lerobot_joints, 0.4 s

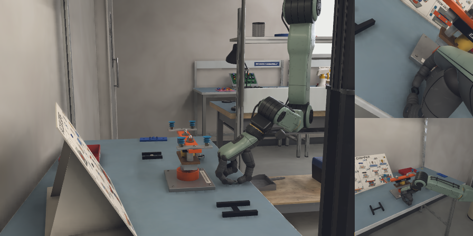R joints -63 -9 116 -28 -82 47, 340 324 -2, 0 0 -100, 97 22 0, 6, tips 22 37 129, 25 70 131, 8 54 76, -13 52 67. Torso joints 716. Base. Camera 414 1386 389, 9 -98 -17, -100 -9 -1
{"j1.pos": -62.6, "j2.pos": -8.8, "j3.pos": 116.0, "j4.pos": -27.8, "j5.pos": -82.1, "j6.pos": 47.3, "grip.pos": 5, "thumb_x.pos": 22.2, "thumb_y.pos": 37.2, "thumb_z.pos": 129.2, "index_x.pos": 24.7, "index_y.pos": 70.3, "index_z.pos": 130.7, "middle_x.pos": 7.9, "middle_y.pos": 53.8, "middle_z.pos": 75.7, "ring_x.pos": -13.5, "ring_y.pos": 51.8, "ring_z.pos": 67.4, "t1.pos": 716.0, "forward.pos": 0.0, "left.pos": 0.0, "turn_left.pos": 0.0}

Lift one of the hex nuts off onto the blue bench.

{"j1.pos": -62.6, "j2.pos": -8.9, "j3.pos": 115.9, "j4.pos": -27.8, "j5.pos": -81.9, "j6.pos": 47.3, "grip.pos": 18, "thumb_x.pos": 22.2, "thumb_y.pos": 27.6, "thumb_z.pos": 130.1, "index_x.pos": 22.6, "index_y.pos": 80.8, "index_z.pos": 130.2, "middle_x.pos": 7.9, "middle_y.pos": 53.1, "middle_z.pos": 85.0, "ring_x.pos": -13.4, "ring_y.pos": 50.1, "ring_z.pos": 75.6, "t1.pos": 716.0, "forward.pos": 0.0, "left.pos": 0.0, "turn_left.pos": 0.0}
